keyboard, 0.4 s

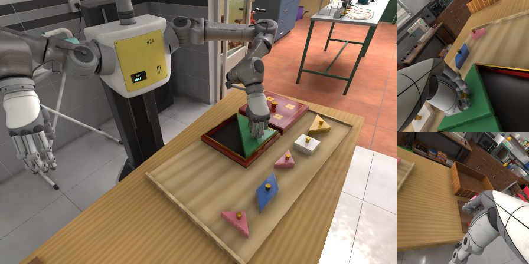R -386 367 409, 0 100 0, 36 0 -93, 104, tips 9 -10 133, 25 112 135, 6 113 135, -11 113 131. L 180 539 645, 3 100 -4, -15 4 99, 5, tips 16 -38 134, 26 -60 135, 7 -59 136, -11 -46 62. Camera 609, -3 63 78, 100 5 0

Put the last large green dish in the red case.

L> d2 f11 x5
